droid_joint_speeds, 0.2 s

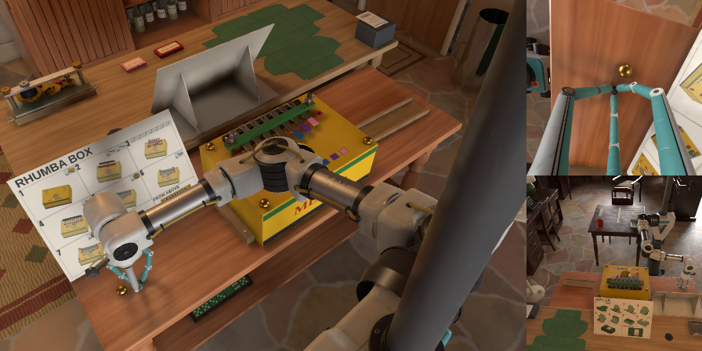R joints 81 2 -92 84 76 -87 102, 566 154 775, 0 0 -100, 94 -34 0, 10, tips 0 -11 199, 10 6 199, -10 6 199. Torso joints 299. Base. Camera -12 245 1759, 49 -44 -76, -66 -75 0

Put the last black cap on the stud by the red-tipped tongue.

[0.06, 0.05, 0.05, 0.08, 0.05, -0.07, 0.02, 1.00, 0.000, 0.000, 0.000, 0.000, 0.000, 0.000, 0.000, 0.000, 0.000, 0.000, 0.000, 0.000, 0.00]
